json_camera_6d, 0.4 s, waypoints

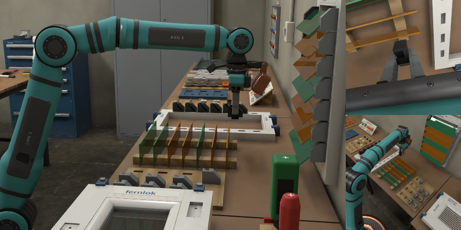R 204 -18 1406, 0 97 25, 15 -25 96, 21. Base. Camera 483, -1 -97 -26
{"arm": {"position": [0.204, -0.018, 1.406], "rotation": [-0.989, -0.033, 0.146, 0.150, -0.251, 0.956], "gripper": 0.021}, "base": [0.000, 0.000, 0.000]}

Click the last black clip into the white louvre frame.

{"arm": {"position": [0.261, -0.057, 1.555], "rotation": [-0.989, -0.034, 0.146, 0.150, -0.257, 0.955], "gripper": 0.000}, "base": [0.000, 0.000, 0.000]}
